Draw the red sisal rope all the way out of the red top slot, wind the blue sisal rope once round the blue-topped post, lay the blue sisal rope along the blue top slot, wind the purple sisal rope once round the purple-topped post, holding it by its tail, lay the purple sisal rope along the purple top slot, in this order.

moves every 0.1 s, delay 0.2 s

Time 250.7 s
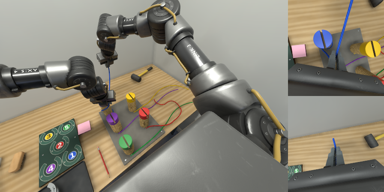C548 R432589399464583543577500564004e513519349 L447612337492592537598499522005e404528282

R453511483502496502500 L492499495499480500500e516488503
R455513482502496502500 L492501496499481500500e515491503
R458514482503496502500 L491503497499483500500e513492502
R468514486 L492506498499488500500e510496502
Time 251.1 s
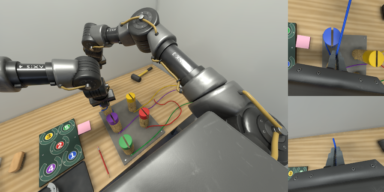C548 R411595392459581543573500569004e498525342 L444612335482593533587499550005e409523283

R479512491502498501500 L494508500500492500500
R490508497 L497506500
L499504500
R500501500
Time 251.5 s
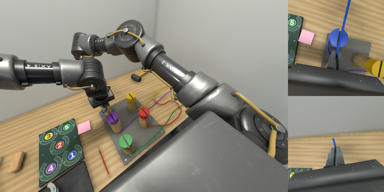C548 R403599388457579543571499571004e490530337 L441615335478593531581499558005e412522284

hold
hold
hold
hold
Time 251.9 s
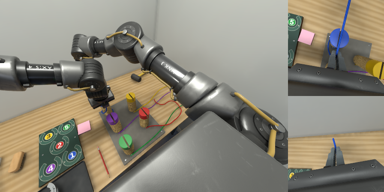C548 R403599388457579543571500571004e490531338 L441615335478593531582499558005e412523284

R499503502 L501502500
R499505502 L501505500
R499507502 L501508500
R499508502 L501509500499500500500
R499509501 L501510499
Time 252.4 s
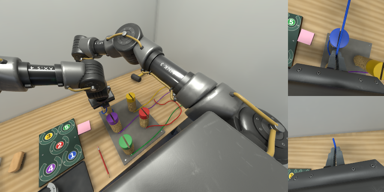C548 R403601389457580543571500571004e489532338 L441616335478592531581499558005e412524284

R499510500 L501511498
R500511500 L501512498
R500511501 L501511499
R500507501 L501508499
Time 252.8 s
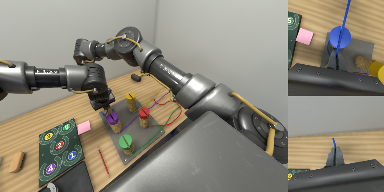C548 R403605389457579543571500571004e489535338 L441621335478593531581500558005e412527285

hold
hold
hold
L501500499500500500519
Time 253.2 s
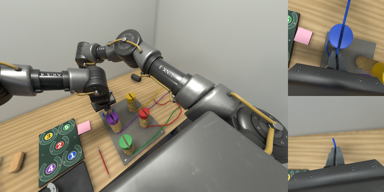C548 R403607389457579543571500571004e489536338 L441623335478593531581500558005e412528286

L501500499
hold
hold
hold
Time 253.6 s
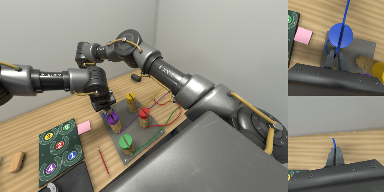C548 R403607389457579543571500570004e489536338 L442623335478593531581500558024e412528286

hold
R501501501 L500498500500500500503
R505504507 L500489498
R512508515 L499477495500500500505
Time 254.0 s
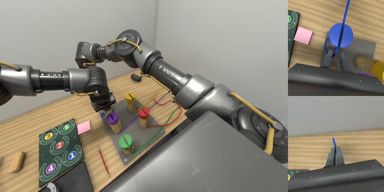C548 R403607389457579544571500571004e489536338 L442622335478593531581500558027e412528286

R519512524500501501500 L495464488500501500500
R523516529 L490458482499503500500e485462481
R524520529 L478462473498506500500e473461473
R522523526 L468471467498508499500e461469467
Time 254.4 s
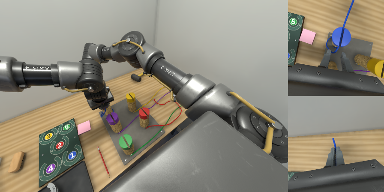C548 R409611397457579544572500570004e493539342 L440610331479593531582500557032e409519281

R519529520501501500500 L461479462498509499500
R514532515 L459483461497509499500
R512534508500501500500 L458484461497509499500
R511534505500501500500 L459484461497510499500
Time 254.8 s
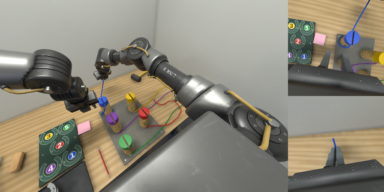C548 R417622406457579545572500569004e498547347 L426601317483594531588501547032e392509267

R509534503500501500500 L459483461497510499500
R508535502500501500500 L459483461497510499500e459493443
R507534501500501500500 L459484462497509499500e464494441
R508534502e503529499 L460484462497509499500
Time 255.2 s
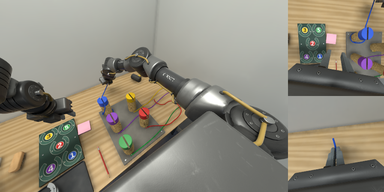C548 R420636407458579545573500568004e499556347 L410594302488595530594501534032e373506247

R507527502500501500500e502526499 L463485465498509499500
R506520503e501521499 L467486469498508499500
R503511502 L475490476498506499500
L483494484498504500500
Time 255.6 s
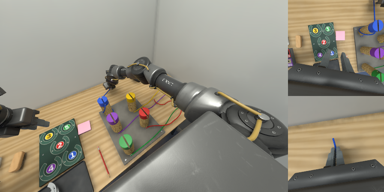C548 R423647408459579545574500568004e500565347 L395588288493596528597500523032e361506223

R500501502 L491497493
hold
hold
hold
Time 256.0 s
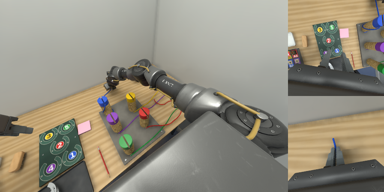C548 R423648408459579545574500568004e500566347 L390586284495596527598500519032e359507216

hold
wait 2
L501500501
hold
hold
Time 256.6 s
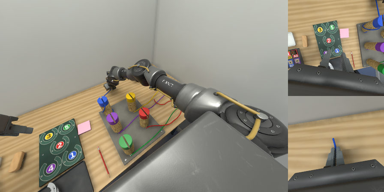C548 R423648408459579545574500568004e500566347 L390586284494596527598500519032e359507217

hold
R500500501500500500520
L500500501
hold
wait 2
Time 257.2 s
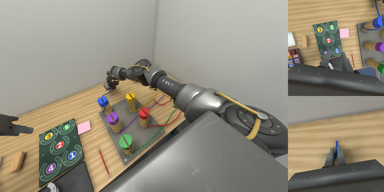C548 R424648408459579545574500568024e501566347 L390586284494596527598500519032e359507217

hold
R502495497
R506487493
R514476488500501500503
